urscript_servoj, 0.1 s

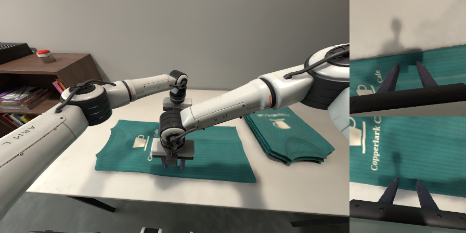R joints 102 5 -113 106 -87 66 99, 350 25 35, 5 0 -100, 0 -100 0, 52. L joints 85 1 -95 48 -88 85 -133, 562 25 34, -6 0 -100, 0 -100 0, 52. Torso joints 335. Base. Camera 152 6 508, 71 5 -70, 7 -100 0
servoj([1.7800, 0.0816, -1.9801, 1.8585, -1.5247, 1.1512, 1.7299]) # right
rq_move(151) # right
servoj([1.4816, 0.0239, -1.6588, 0.8412, -1.5376, 1.4841, -2.3201]) # left
rq_move(150) # left
set_torso([0.335])
set_base([0.000, 0.000, 0.0000])

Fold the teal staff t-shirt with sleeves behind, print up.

servoj([1.7616, 0.0750, -1.9966, 1.8517, -1.5479, 1.1372, 1.7356]) # right
servoj([1.4642, 0.0201, -1.6654, 0.8316, -1.5452, 1.4666, -2.3232]) # left
